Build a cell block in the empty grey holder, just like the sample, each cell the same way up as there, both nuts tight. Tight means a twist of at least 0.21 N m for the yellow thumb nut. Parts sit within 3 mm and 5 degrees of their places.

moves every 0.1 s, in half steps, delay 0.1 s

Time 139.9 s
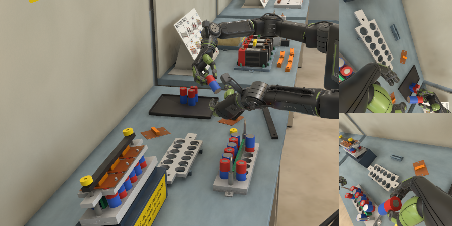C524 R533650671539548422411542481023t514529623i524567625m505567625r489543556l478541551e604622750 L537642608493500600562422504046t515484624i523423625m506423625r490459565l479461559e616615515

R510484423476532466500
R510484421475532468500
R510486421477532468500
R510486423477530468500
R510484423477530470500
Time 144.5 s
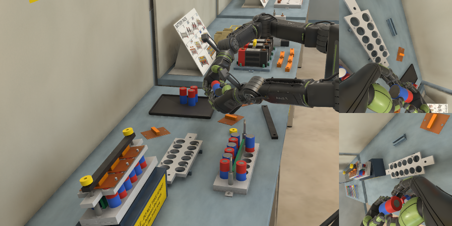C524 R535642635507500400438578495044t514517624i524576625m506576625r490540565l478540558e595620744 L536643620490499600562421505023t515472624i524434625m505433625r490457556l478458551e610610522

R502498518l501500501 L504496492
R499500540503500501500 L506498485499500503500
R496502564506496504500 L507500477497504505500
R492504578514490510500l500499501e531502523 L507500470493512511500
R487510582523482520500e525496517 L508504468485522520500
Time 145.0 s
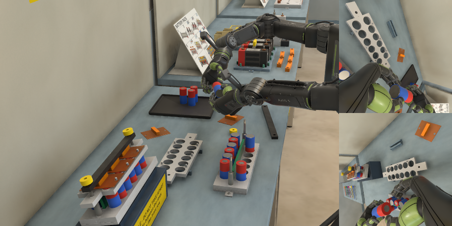C524 R534643646509503400436577497044t514517624i524576625m506576625r490540566l479540559e600621748 L536643616492501600564423505023t515472624i524434625m505433625r489457556l478458551e611611520

R483514582530478526500 L508506468482528527500
R482520580534474527500 L510508472478532530500e504530494
R483520582537474528500 L510506472477534533500e499518498
R485518581537474530500 L510506473478536535500
R485520581537474530500 L510506473478536535500
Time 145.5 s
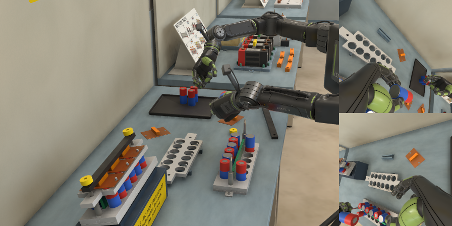C524 R530649667524532408422562502044t514517624i524576625m506576625r490540566l478539560e604621751 L539646609515519597580440499023t515472624i524434625m505433625r489457556l478458551e614619517

R484520579537472530500 L513508475475534533500
R486520578537472530500 L513506475475534533500
R485520576537474530500 L512506473477536533500
R486520578537474530500 L512506473477536533500
R488522578537474530500 L513506475477534533500
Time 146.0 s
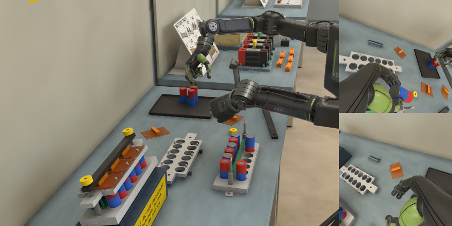C524 R525657692529571436407535497044t514517624i524576625m506576625r490540566l478539560e605620751 L542650601536550579592468479023t515472624i524434625m505433625r489457556l478458551e613622517

R488522578537474528500 L515506476475534533500t502472490i498514496m500515494
R488522578537474528500 L515506476475536533500e500488500
R490522577537474530500e511498509 L515506476477536533500
R489522575537474530500e516496510 L515508476477534533500
R489522575535474529500e515498508 L517506475477534533500
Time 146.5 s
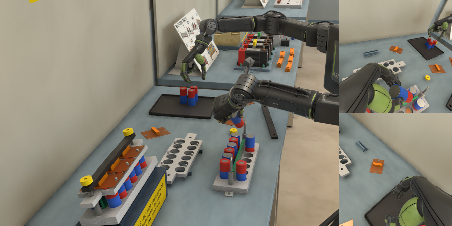C524 R520665715518594471403513481044t514517624i524576625m506576625r490540566l478539560e608620753 L546653594537577552588489454023t515472624i524435625m506433625r489457556l478458551e613621517

R490526573535474529500 L517508473477534533500t503473490i498513496
R492532564532478525500 L517508473477536533500t502481494i498509497m500511496
R496540546523484518500 L518510477475536533500t502482495m500510497
R498540526514492510500 L517510475475534533500
R501532510 L519508475477534533500t501481494
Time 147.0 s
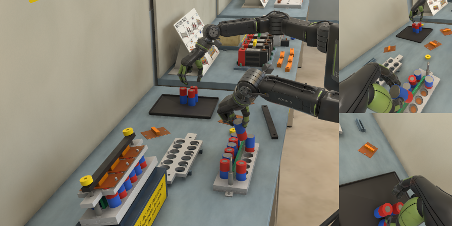C524 R517675733501600499407500464044t514517624i524576625m506576625r490540566l478539560e613621755 L549657586522595522570500429024t515473624i523434625m506433625r489457556l478458551e615619515

R502520499 L519512475478532530500
L518518477480530528500
L513532483483524520500t502479493m500511495
L510548491491514511500t502478493i499510497
L504560494496506506500
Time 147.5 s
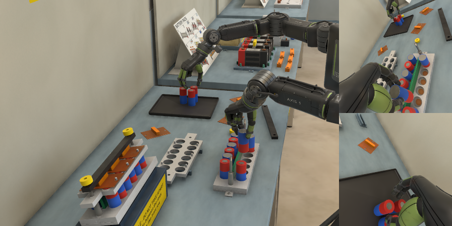C524 R517679733500600500407500464044t514517624i524576625m506576625r490540566l478539560e613622755 L552664580501600501549500413024t515473624i523434625m506433625r489457556l478458551e620620512

L503566497e502520499
L504558499e502516499
L504538499e499518503
L504520499e499514503
L502506499e497504503
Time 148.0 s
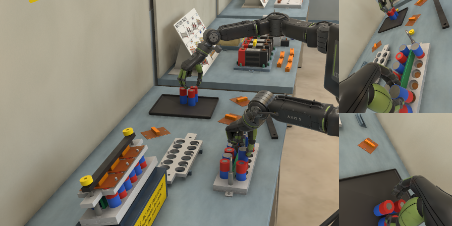C524 R517678733500600500407500464044t514517624i524576625m506576625r490540566l478539560e613623755 L552679580500600499548499412024t515473624i524435625m506433625r489457556l478458551e620626512

hold
hold
hold
R501504497 L504500499
R501512497501498502500 L504502499
R501522497 L503506497
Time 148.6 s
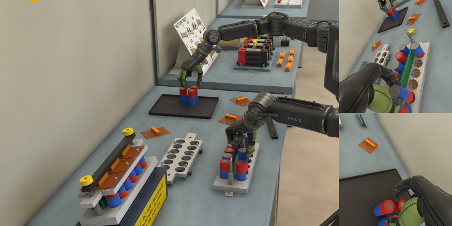C524 R517679733500600500407500464044t514517624i524576625m506576625r490540566l478539560e613622755 L552679580500600499548500412024t515473624i524435625m506433625r489457556l478458551e620627512

R502528499t501505500i500494500m500494500 L503508497501498502500
R502526499t501511500i500488500m500488500 L504510499
R501518497t500511500i500488500m500488500 L504508499
Rt500510500i500494500m500495500 L502510499
R503500497500498500500t500499500 L501514497
